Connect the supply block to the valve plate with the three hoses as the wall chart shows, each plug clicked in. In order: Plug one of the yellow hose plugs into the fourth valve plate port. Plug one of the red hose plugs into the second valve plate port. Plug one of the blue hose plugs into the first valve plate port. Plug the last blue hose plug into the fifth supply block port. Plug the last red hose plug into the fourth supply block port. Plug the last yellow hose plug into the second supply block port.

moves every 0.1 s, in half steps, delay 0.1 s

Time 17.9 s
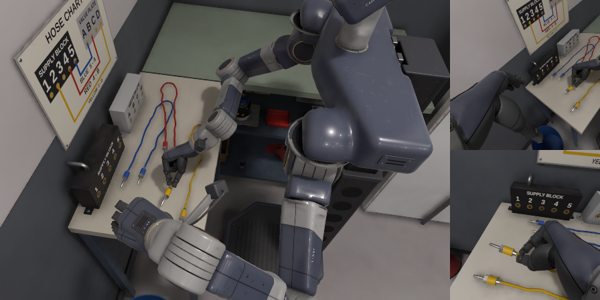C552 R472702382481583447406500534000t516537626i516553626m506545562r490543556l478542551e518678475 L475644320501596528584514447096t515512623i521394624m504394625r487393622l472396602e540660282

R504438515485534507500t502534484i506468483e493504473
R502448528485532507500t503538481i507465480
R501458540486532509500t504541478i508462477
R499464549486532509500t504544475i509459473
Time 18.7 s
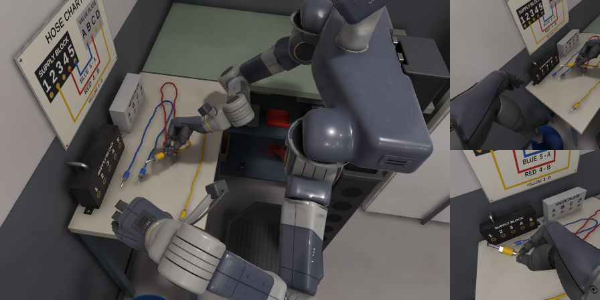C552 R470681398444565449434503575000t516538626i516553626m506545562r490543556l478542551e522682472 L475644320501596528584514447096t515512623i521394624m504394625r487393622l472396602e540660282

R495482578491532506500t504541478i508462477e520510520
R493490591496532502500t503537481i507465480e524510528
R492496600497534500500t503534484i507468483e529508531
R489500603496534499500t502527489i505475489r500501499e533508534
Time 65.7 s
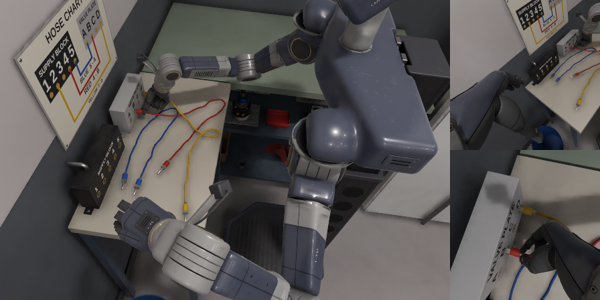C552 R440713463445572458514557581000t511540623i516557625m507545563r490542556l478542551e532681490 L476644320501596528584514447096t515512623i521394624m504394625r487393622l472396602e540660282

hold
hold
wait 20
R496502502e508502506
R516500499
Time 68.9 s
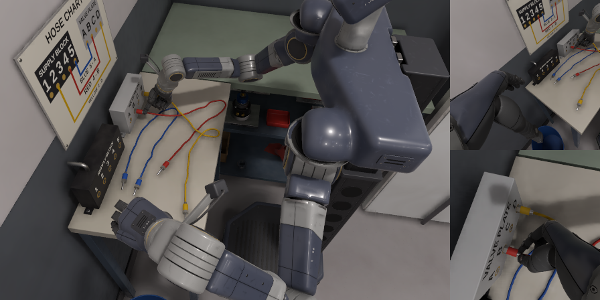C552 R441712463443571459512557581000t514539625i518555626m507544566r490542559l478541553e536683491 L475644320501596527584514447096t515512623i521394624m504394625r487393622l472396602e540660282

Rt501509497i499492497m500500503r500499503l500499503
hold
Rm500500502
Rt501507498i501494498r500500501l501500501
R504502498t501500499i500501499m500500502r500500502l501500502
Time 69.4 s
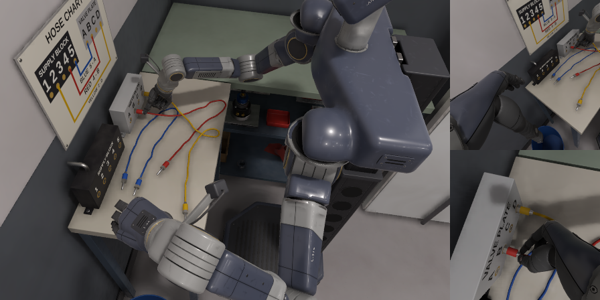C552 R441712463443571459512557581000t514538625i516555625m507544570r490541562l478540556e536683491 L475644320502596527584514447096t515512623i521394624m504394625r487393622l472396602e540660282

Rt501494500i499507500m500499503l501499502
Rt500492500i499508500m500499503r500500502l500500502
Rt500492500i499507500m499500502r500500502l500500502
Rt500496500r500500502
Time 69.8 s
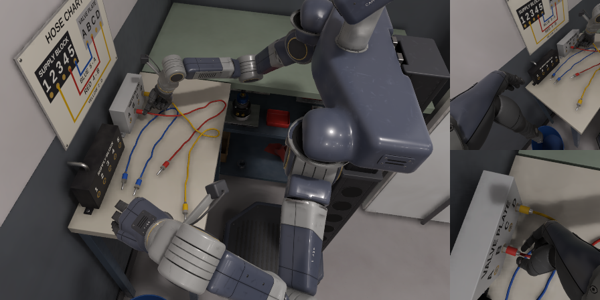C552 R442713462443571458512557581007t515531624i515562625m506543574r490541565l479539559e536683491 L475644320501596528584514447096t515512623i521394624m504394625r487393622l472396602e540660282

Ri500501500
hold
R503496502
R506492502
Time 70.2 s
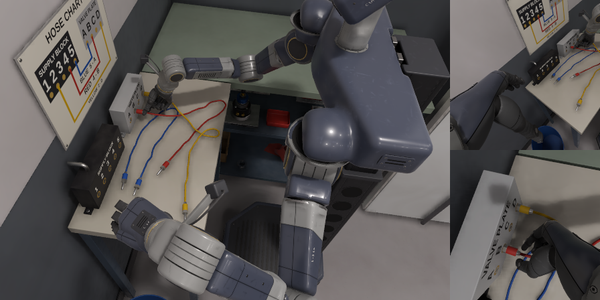C552 R442713462443571458512557581009t515529624i516563625m506543574r490541566l479539560e536683491 L475644320501596528584514447096t515512623i521394624m504394625r487393622l472396602e540660282

R510478500
R514460498
R515452493503496500500
R512454484506490499500e480480510
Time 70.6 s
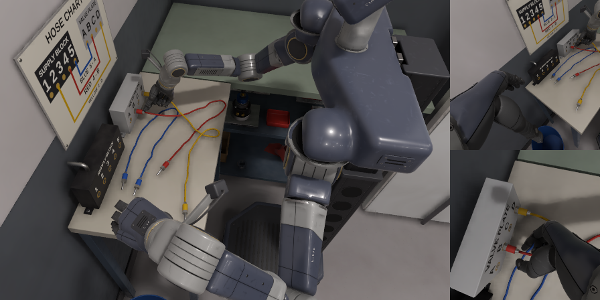C552 R444705461444572458511556582009t515529624i516563625m506543574r490541566l479539560e535682492 L475644320501596528584514447096t515512623i521394624m504394625r487393622l472396602e540660282

R506466472510482500500e477478508
R498482462513476499500e474480498
R494494454514472501500e472482494
R491498451516470502500
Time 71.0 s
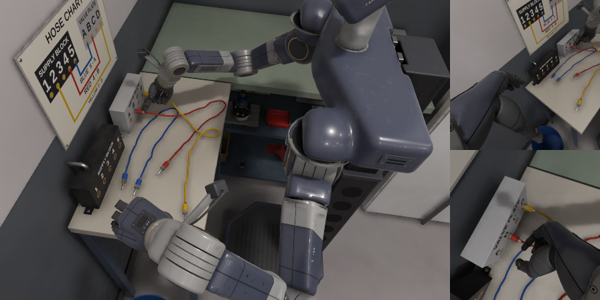C552 R444701453451576456497548587009t515529624i516563625m506543574r490541566l479539560e529677492 L475644320501596528584514447096t515512623i521394624m504394625r487393622l472396602e540660282

R491500451518470503500
R492500453516470505500
R492498453516470505500
R494496451516470505500e474480491
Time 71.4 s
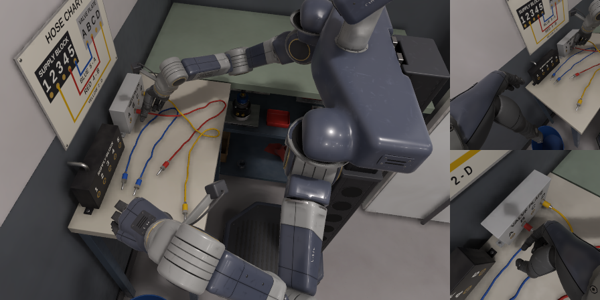C552 R442701442460581457475536590009t515529624i516563625m506543574r490541566l479539560e524674490 L475644320501596528584514447096t515512623i521394624m504394625r487393622l472396602e540660282

R494498451515468506500e476480492
R494498451515468506500
R494500451514470508500
R494498451513470509500
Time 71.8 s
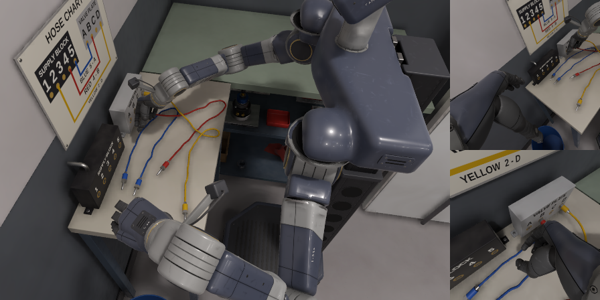C552 R440701430466584458452524585009t515529624i516563625m506543574r490541566l479539560e519671487 L475644320501596528584514447096t515512623i521394624m504394625r487393622l472396602e540660282

R495500452513470509500
R495500452515470511500e483486490
R494504451513470512500e483486490
R492510453511470513500e488492489
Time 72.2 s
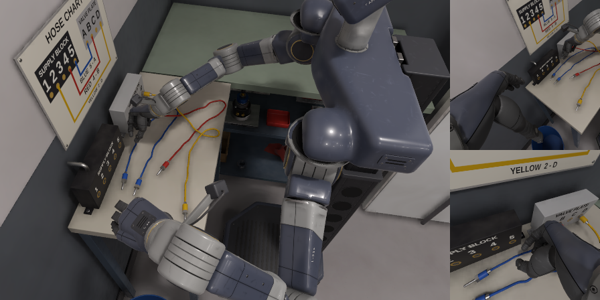C552 R438701419470586460432510573009t515529624i516563625m506543574r490541566l479539560e515668485 L475644320501596528584514447096t515512623i521394624m504394625r487393622l472396602e540660282

R493516458509472511500
R495522466509476509500
R498524476505484506500
R499524487502492504500
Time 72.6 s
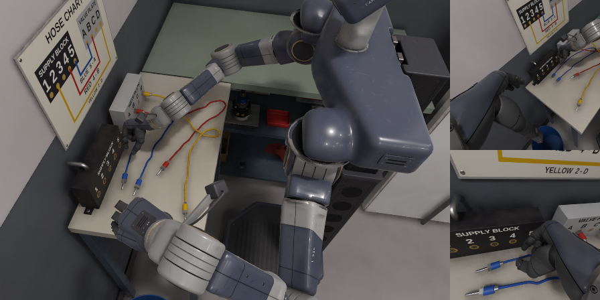C552 R436706411471587460420501560009t515529624i516563625m506543574r490541566l479539560e514669482 L475644320501596528584514447096t515512623i521394624m504394625r487393622l472396602e540660282

R501516496
R503506500
hold
hold
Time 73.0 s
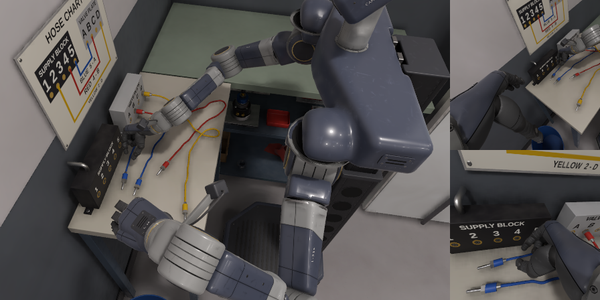C552 R436709410471587460419500559009t515529624i516563625m506543574r490541566l479539560e514670482 L475644320501596528584514447096t515512623i521394624m504394625r487393622l472396602e540660282

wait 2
R496510492499498502500t500501500
R489522482t500506499i500496499r500500499l500500499
R486528478t500501500i500500501r500499500e488500476
R487528481t500505499i500497499r500500499e488500476
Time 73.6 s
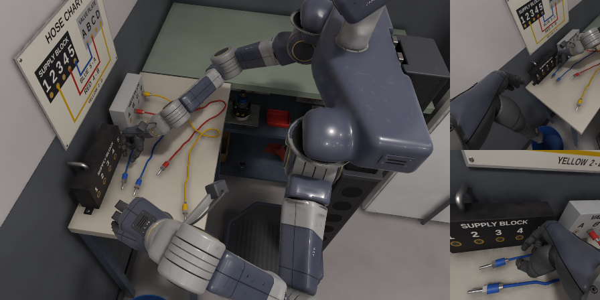C552 R434712408471587459419500558005t515532624i516561625m506543574r490540566l478539559e513670478 L475644320501596527584514447096t515512623i521394624m504394625r487393622l472396602e540660282

R492528487t500498500i500501500r500500501l501500500e494504481
R497526493
R500524497
R500520500
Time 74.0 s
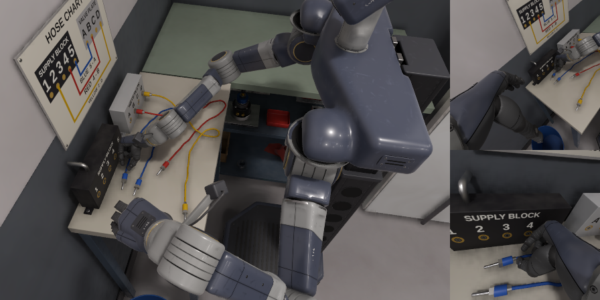C552 R432719405471587459419500559006t515531624i516562625m506543574r490540566l479539559e513672475 L475644320501596528584514447096t515512623i521394624m504394625r487393622l472396602e540660282

R500516500
R502512501
R502506501
hold
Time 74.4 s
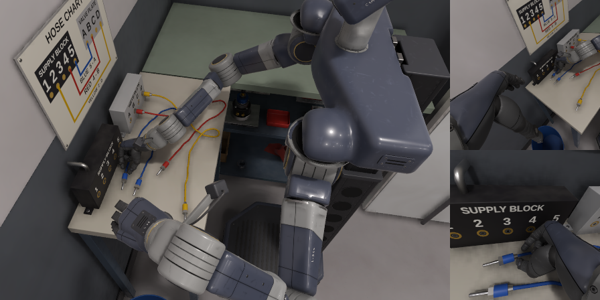C552 R432722404471587459419500558006t516531624i516562625m506543574r490540566l479539559e513673474 L475644320501596528584514447096t515512623i521394624m504394625r487393622l472396602e540660282

R502504501t499499501
hold
hold
Rt498498501
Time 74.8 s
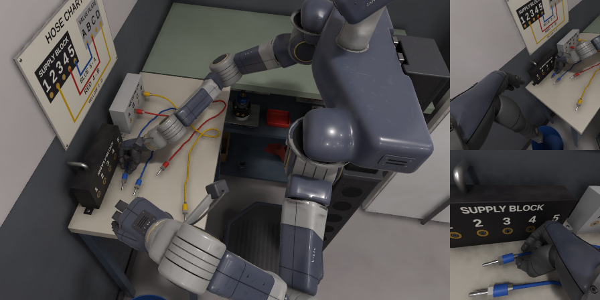C552 R432722404471586459419500558006t516532624i516562625m506543574r490540566l479539559e513673474 L475644320501596528584514447096t515512623i521394624m504394625r487393622l472396602e540660282

hold
hold
Rt498498500
hold
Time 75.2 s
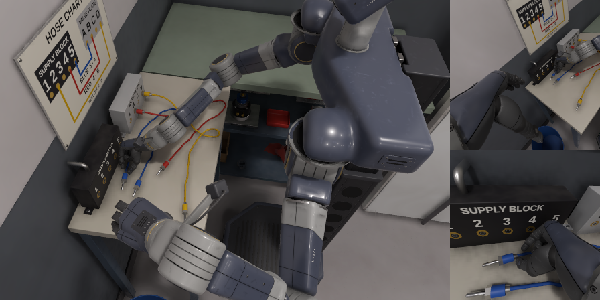C552 R432722404471586459419500558006t516532625i516562625m506543574r490540566l479539559e513673474 L475644320501596528584514447096t515512623i521394624m504394625r487393622l472396602e540660282

hold
Rt497497500
hold
hold
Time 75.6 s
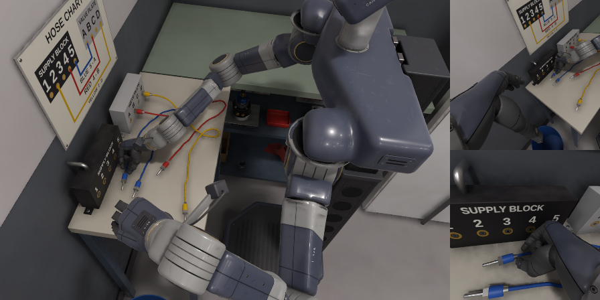C552 R432722404471586459419500558006t516531624i516562625m506543574r490540566l479539559e513673474 L475644320501596528584514447096t515512623i521394624m504394625r487393622l472396602e540660282

hold
hold
hold
Rt497497501
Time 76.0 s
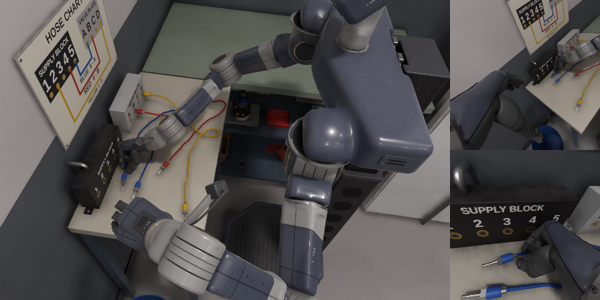C552 R432722404471586459419500558007t515531624i516562625m506543574r490540566l479539559e513673474 L475644320501596528584514447096t515512623i521394624m504394625r487393622l472396602e540660282

hold
hold
R506504502t499503501i500497501
R510504500t499504500
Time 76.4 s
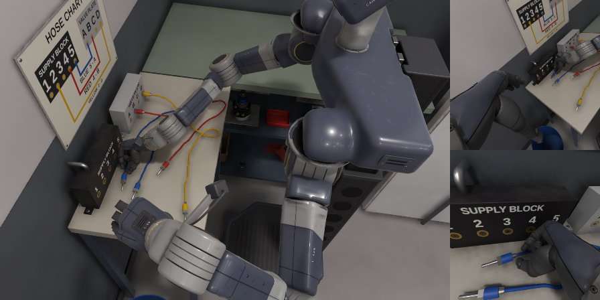C552 R432722404471586459419500558006t515531624i516562625m506543574r490540566l479539559e513673475 L475644320501596528584514447096t515512623i521394624m504394625r487393622l472396602e540660282

R510504500t499505500i500495500
R509504501t499505500i501494500
R512504501t499505500i501494500
R512504501t499505499i501493499
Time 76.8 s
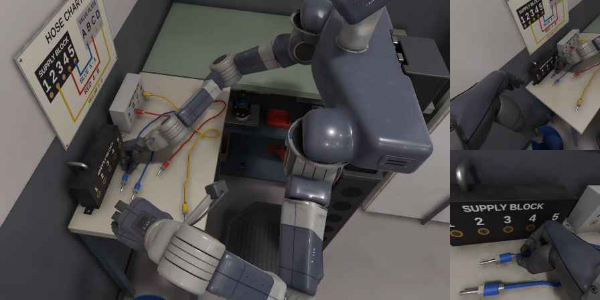C552 R433722404470586459419500558000t517537625i516558627m506543574r490540566l479539559e514673475 L475644320501596528584514447096t515512623i521394624m504394625r487393622l472396602e540660282

Rt498507499i500491498
R506504502t498507499i500492498
Rt499510497i502489496r500500499
Rt501525489i505473488m501500498r500500497l500500498
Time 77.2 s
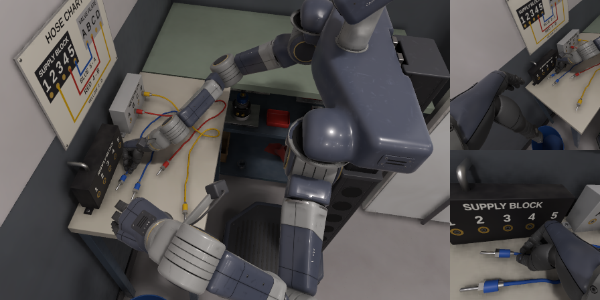C552 R434722404470586459419500558000t517539626i516556627m506543574r490540566l479539559e514674475 L475644320501596528584514447096t515512623i521394624m504394625r487393622l472396602e540660282

R503502502t503537480i508461478m501500497
R504494501t504541476i509457474m500500497r500500497l501500497
R509478501m500500497r500500497e494490505
R509462501t503535482i508464480m500500497r500500497l501501498e493484510
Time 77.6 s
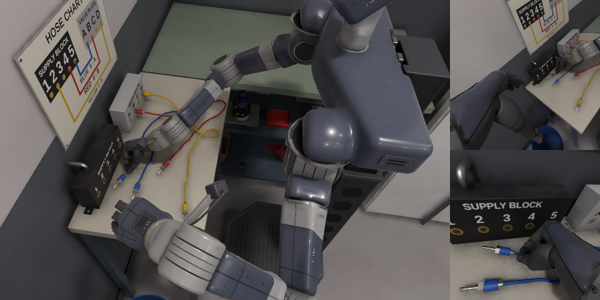C552 R434721404471587459419500558000t517540625i516555626m506543571r490540563l479539557e514673476 L475644320502596528584514447096t515512623i521394624m504394625r487393622l472396602e540660282

R509458501t501527487i505471486m500500497r500500497l500500498e493486507
R509464501t501523490i505475489m500500497r500500497l500500498e494490505
R506478502t501528488i505471487m500500497l500500498
Rt501527488i505472487m500500497r500501497l500501498
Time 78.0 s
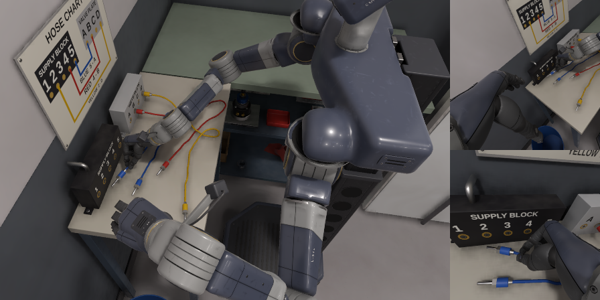C552 R436713404471587459419500558000t517539625i516555626m506544567r490540559l479540554e512671477 L475644320501596528584514447096t515512623i521394624m504394625r487393622l472396602e540660282

Rt500522491i504477490m500500497l500501498
Rt500523491m500501498
Rm500501498r500501499l500501499
Rm500501499
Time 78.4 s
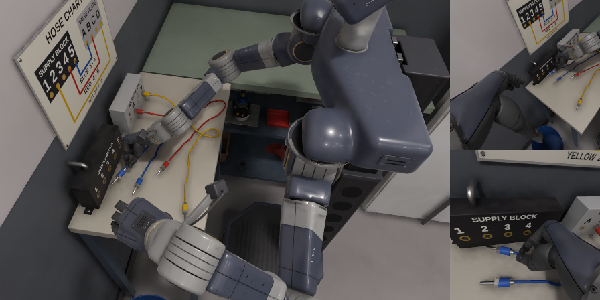C552 R436713404471587459419500558000t517539625i517555627m506544563r490541557l479541552e512671477 L475644320502596528584514447096t515512623i521394624m504394625r487393622l472396602e540660282

Rr499502499
hold
R504496501
R514480501497510500500
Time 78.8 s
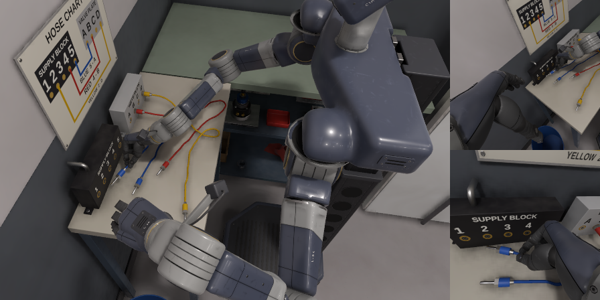C552 R436713404471587459419500558000t518539625i517555627m506545563r490543556l478541551e512671477 L475644320501596528584514447096t515512623i521394624m504394625r487393622l472396602e540660282

R526462499494522501500
R530450500492528501500t500525490i504474489
R528448503490532500500t501528487i505470486e490496483
R518454513487534501500t502532484i506467483e489494485
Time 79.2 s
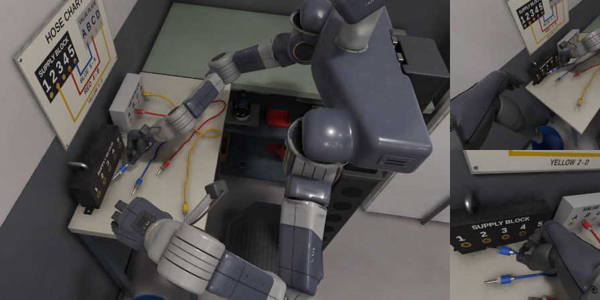C552 R441704404464585461430503571000t517539625i516554626m506545563r490543556l478541551e512671474 L475644320501596528584514447096t515512623i521394624m504394625r487393622l472396602e540660282

R508460523487534501500t503536482i508464481
R501466533489532502500t503540478i508461477
R497468538489532502500t504543476i509458474
R503476544487534501500t504540478i509461477
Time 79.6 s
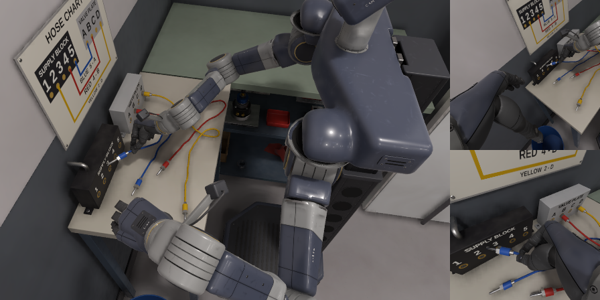C552 R441696409453581464450510586000t517539625i516553626m506545563r490543556l478541551e511671472 L475644320502596528584514447096t515512623i521394624m504394625r487393622l472396602e540660282

R511482550487532501500t503537481i507464480e509506509
R521490560487532498500t502529487i506472486m500501499r500501499l500501499e516510519
R527496564487532498500t501523491i504478491e522516521
R531502567488532496500e529522521
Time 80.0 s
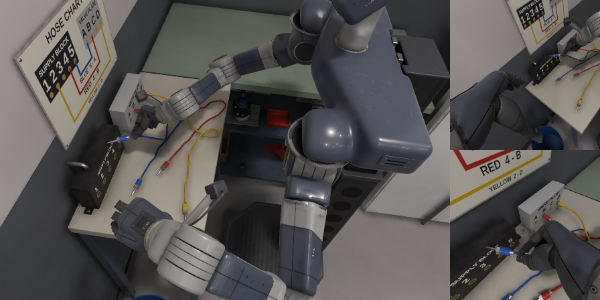C552 R444692421445578469473519594000t516539625i516554626m506546562r490543556l478542551e515674476 L475644320502596528584514447096t515512623i521394624m504394625r487393622l472396602e540660282

R533508571486530495500e534524522
R536520573483528493500m500499501e544530527
R536532576483528490500e552534528
R533544574481524489500e558536525
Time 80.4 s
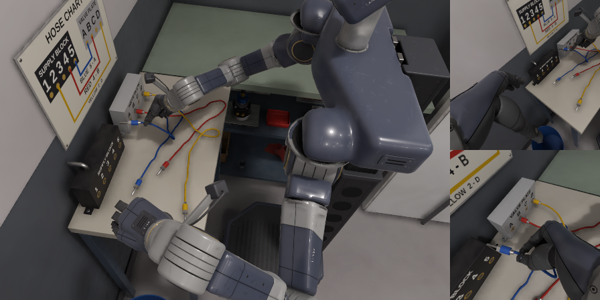C552 R451696437442577473496531595000t516538626i516554626m506545562r490543555l478542550e525681482 L475644320501596528584514447096t515512623i521394624m504394625r487393622l472396602e540660282

R527550569481518489500e561534522
R512548551485512489500
R501542533490508493500
R494532518495504496500
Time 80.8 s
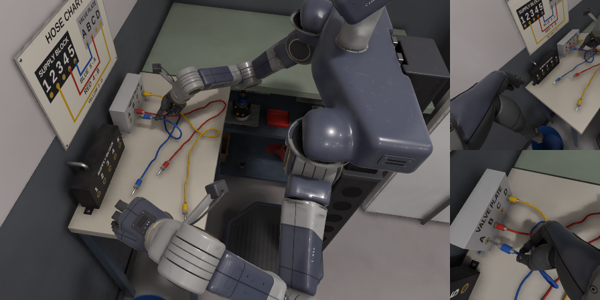C552 R455706450445578470511543590000t516538626i516554626m506545563r490543555l478542550e535687485 L475644320501596528584514447096t515512623i521394624m504394625r487393622l472396602e540660282

R493520507l501499501
R496508502
hold
hold
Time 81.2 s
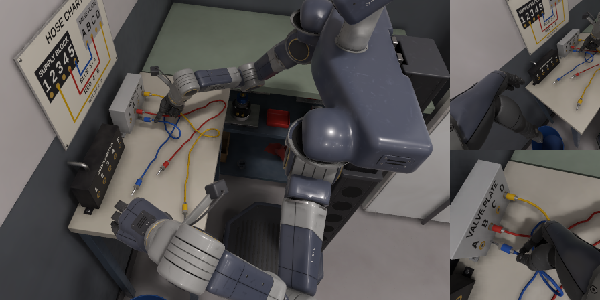C552 R454710451445578469513544589000t516538626i516554626m506545563r490543555l478542551e536687484 L475644320502596528584514447096t515512623i521394624m504394625r487393622l472396602e540660282

hold
hold
hold
hold
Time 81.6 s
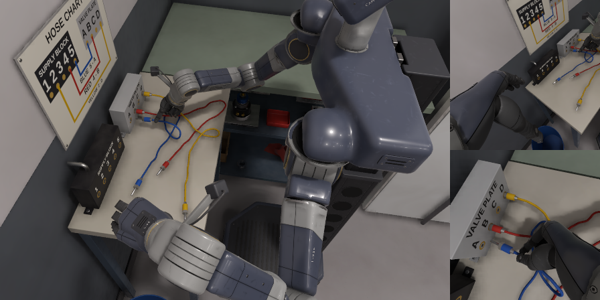C552 R454710451445578470513544589000t516538626i516554626m506545563r490543555l478542551e536687484 L475644320501596528584514447096t515512623i521394624m504394625r487393622l472396602e540660282

hold
R500496493
R499494484
R499494482
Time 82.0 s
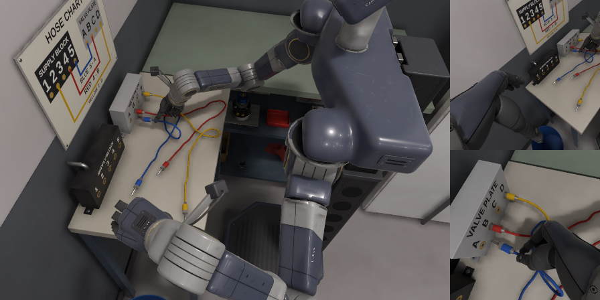C552 R453710450445578470513544589000t516538626i516554626m506545563r490543555l478542551e535687484 L475644320501596528584514447096t515512623i521394624m504394625r487393622l472396602e540660282

R498494486
R500496493
hold
hold
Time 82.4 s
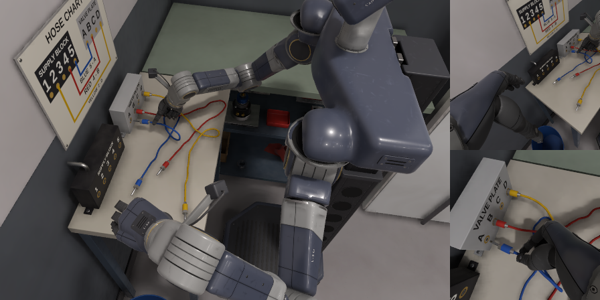C552 R453709447445578470513544589000t516538626i516554626m506545563r490543555l478542551e533686483 L475644320502596528584514447096t515512623i521394624m504394625r487393622l472396602e540660282

hold
hold
hold
hold
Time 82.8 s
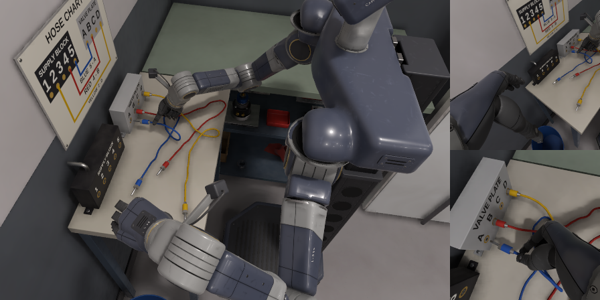C552 R453709447445578470513544589000t516538626i516554626m506545563r490543555l478542551e533686483 L475644320501596528584514447096t515512623i521394624m504394625r487393622l472396602e540660282

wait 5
R498498503
R494498505
R491498506
R491500506499500502500e494492505
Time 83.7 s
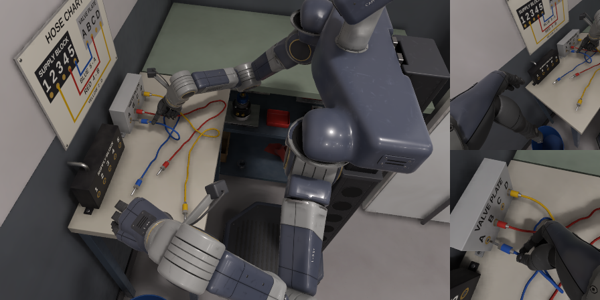C552 R451709448445578470513544589000t516538626i516554626m506545563r490543555l478542551e532686483 L475644320501596528584514447096t515512623i521394624m504394625r487393622l472396602e540660282

R489504505501498506500
R490510507502498511500
R492516511501498516500
R492516511501496518500
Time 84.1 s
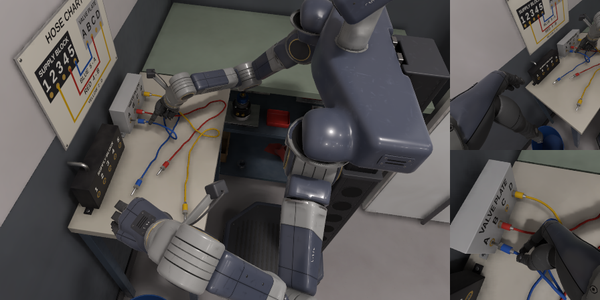C552 R448711449440574469508544590000t516538626i516554626m506545563r490543555l478542551e535687484 L475644320502596528584514447096t515512623i521394624m504394625r487393622l472396602e540660282

R487512511502496514500t501526489i504475489
R483506507501498508500
R484502505t502530487i506472486
Rt502533484i506468483
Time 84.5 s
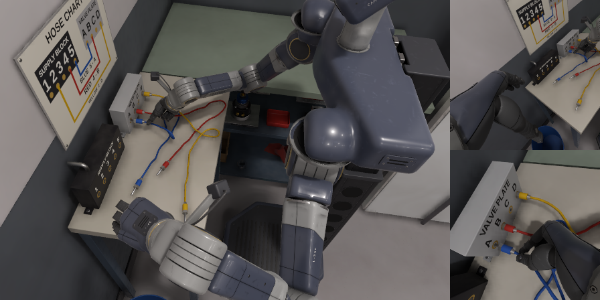C552 R446713450436570469504543590000t516539626i517554626m506545563r490543555l478542551e538688484 L475644320501596528584514447096t515512623i521394624m504394625r487393622l472396602e540660282

Rt503537481i507464480
Rt504540479i508461477
R495498504t504541478i509460476r500500501
R488498503499502494500t502531485i506470484m500500503r500498502l500499501
R480498503498504486500t500510495i502490495m500499506r500499503l501498505
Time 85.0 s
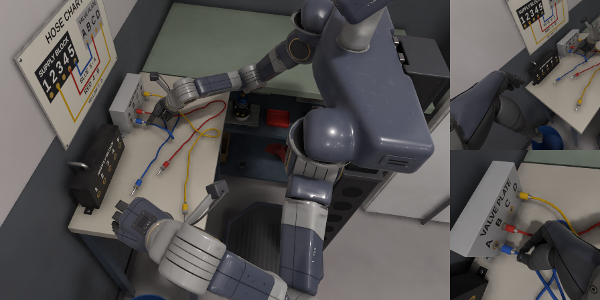C552 R446713450438572469505543590000t516539625i516554626m506545563r490543556l478541551e536687484 L475644320501596528584514447096t515512623i521394624m504394625r487393622l472396602e540660282

R478496504497506483500t499495499i499505499m500499510r500497507
R476494505499504484500t499493499i499506499m500499508r500498508l500499503
R484494505499502492500t501493500i499507499m500500505l500500502
Rt501495500r500500502l500500502
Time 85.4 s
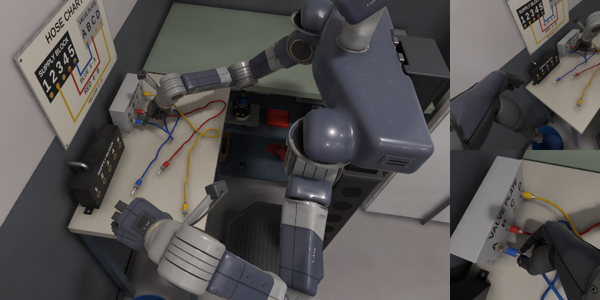C552 R442713450445578469512544589004t514533624i516560625m506544574r490540565l478539556e528683483 L474644320502596528584514447096t515512623i521394624m504394625r487393622l472396602e540660282

R504498501t501499500i500502500r500500501
Ri500500501l500500502
Rt500502500
Ri500499500
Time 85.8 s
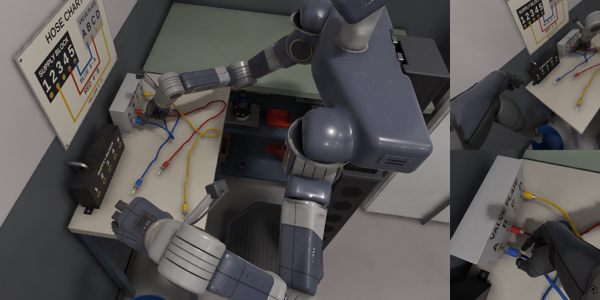C552 R442713450445577469512544589006t515532624i515562626m506544574r490540566l478539558e529683483 L475644320501596528584514447096t515512623i521394624m504394625r487393622l472396602e540660282

Rl501500501
hold
hold
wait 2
Rt500504500i500496500
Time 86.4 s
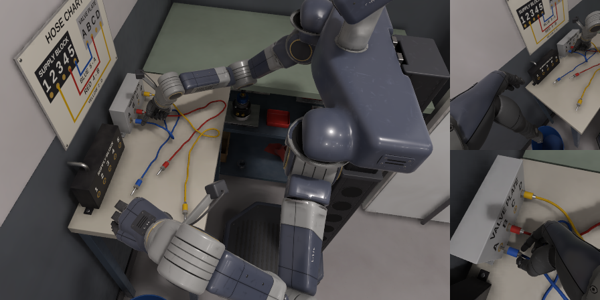C552 R442713450445577469512544589005t515533624i516561625m506544574r490540566l479539559e529683483 L475644320501596528584514447096t515512623i521394624m504394625r487393622l472396602e540660282

hold
Rt500505500i500495500
Rt500499500i501495500
Rt500501500i500498500
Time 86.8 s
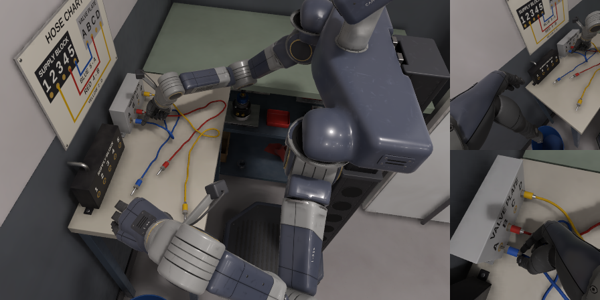C552 R442713450445577469512544589000t515535625i516557626m506544574r490540566l479539559e529683483 L475644320501596528584514447096t515512623i521394624m504394625r487393622l472396602e540660282

Rt502516494i503486494m500500499r500501499l500500499
Rt504531486i505474486m500500497r500500497l500500497
Rt506541478i508464477
R496498502t505539479m500500497r500500497l501500497
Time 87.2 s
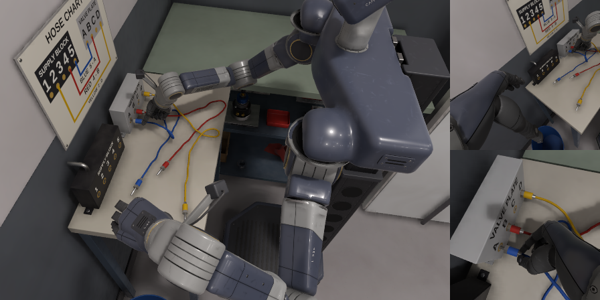C552 R442713450445578469512544589000t515538624i517555625m506544572r490540563l479539557e529683483 L475644320501596528584514447096t515512623i521394624m504394625r487393622l472396602e540660282

R488498503m500500497r500500497e486488502
R479498505500500500500m500500497r500500497l501501498e482484501
R469498505m500500497r500500497l500500498e478484496
R461500506m500500497r500501497l500500498e478484496
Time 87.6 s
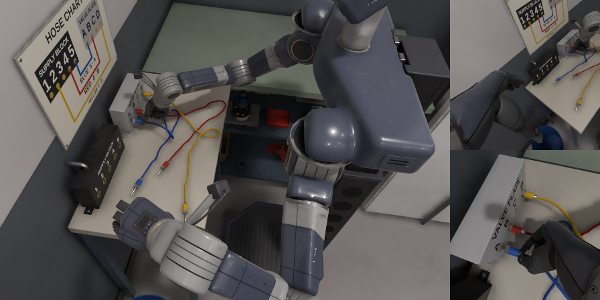C552 R440713450446578469513544589000t514538624i516556625m507544568r490540560l479540554e526681483 L476644320501596528584514447096t515512623i521394624m504394625r487393622l472396602e540660282

R460500508
R468498506m500500497r500501498l500501498
R473500507
R473500507
